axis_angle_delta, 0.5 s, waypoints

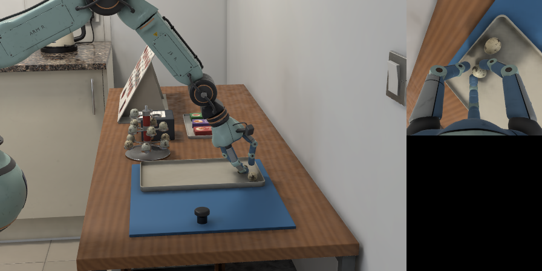R 625 -249 38, 44 -17 -88, -84 27 -47, 23, tips 0 -17 145, 19 9 146, -18 9 147. Base. Camera -391 -1524 637, 54 79 -30, 82 -57 -1

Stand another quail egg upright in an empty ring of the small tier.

position: 0.0 0.0 1.1; gripper: 0.8; thumb: 0.0 0.0 0.0; index: -0.5 -0.1 -0.2; middle: 0.6 -0.1 -0.2
base: 0.0 0.0 0.0
